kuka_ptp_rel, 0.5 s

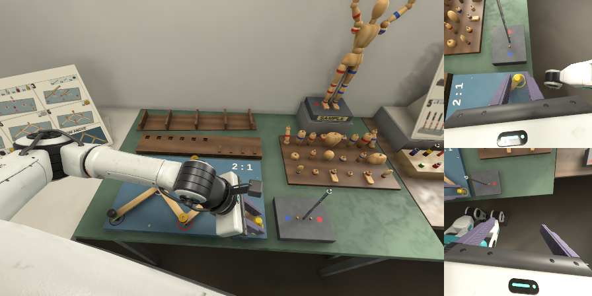R joints 101 85 -70 132 -67 112 -128, 280 -342 300, 0 0 -100, 0 -100 0, 128. L joints 55 37 -86 127 -132 61 19, 332 -23 63, 17 -52 -84, -95 -31 0, 37. Torso joints 339. Base. Head 16 50. Camera 144 22 564, 62 18 -76, 28 -96 0

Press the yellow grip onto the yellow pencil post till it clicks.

R: PTP_REL {A1 0.01, A2 0.07, A3 0.01, A4 0.09, A5 0.02, A6 -0.03, A7 0.02}
L: PTP_REL {A1 2.67, A2 0.15, A3 2.31, A4 2.60, A5 3.63, A6 3.05, A7 0.95}
L: GRIP(39.8)
